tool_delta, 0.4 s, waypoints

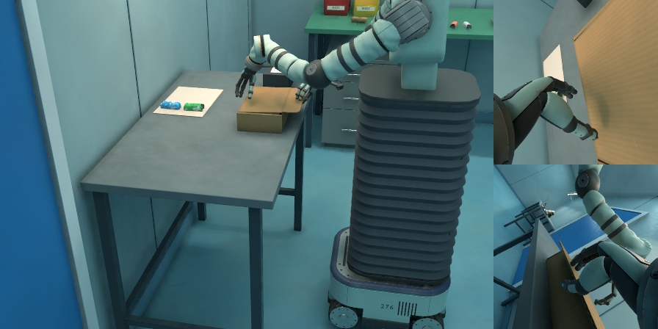R 183 799 1976, -55 74 -38, -35 -62 -70, 30, tips 13 18 104, 18 60 106, 4 61 105. L -25 778 1973, -20 91 -36, 44 -25 -86, 75, tips 13 4 104, 18 -83 106, 4 -83 105. Base. Camera 876, -1 47 88, 100 2 0

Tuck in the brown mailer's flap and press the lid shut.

R500500500500500500499t500500500i500498500m500500500 L515500520501500500501t500500500i500501500m500500500 B500500500
